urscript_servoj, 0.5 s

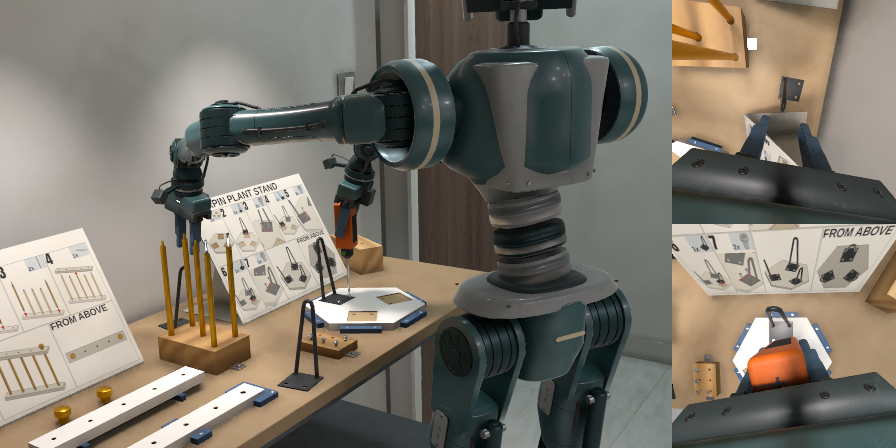R joints 66 0 -75 69 -126 77 -155, 532 91 186, 25 19 -95, 64 -77 1, 42. L joints 85 51 -102 58 -87 66 114, 583 449 194, 15 4 -99, 95 28 16, 40. Torso joints 502. Base. Camera -1093 923 647, 87 -43 -24, -46 -89 -4
servoj([1.1483, 0.0045, -1.3175, 1.1975, -2.2001, 1.3526, -2.7046]) # right
rq_move(158) # right
servoj([1.4871, 0.8843, -1.7821, 1.0119, -1.5260, 1.1594, 1.9958]) # left
rq_move(161) # left
set_torso([0.502])
set_base([0.000, 0.000, 0.0000])

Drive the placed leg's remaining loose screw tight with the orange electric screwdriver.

servoj([1.1375, -0.0034, -1.3276, 1.1768, -2.2069, 1.3316, -2.7097]) # right
rq_move(181) # right
servoj([1.4862, 0.8836, -1.7820, 1.0103, -1.5254, 1.1588, 1.9948]) # left
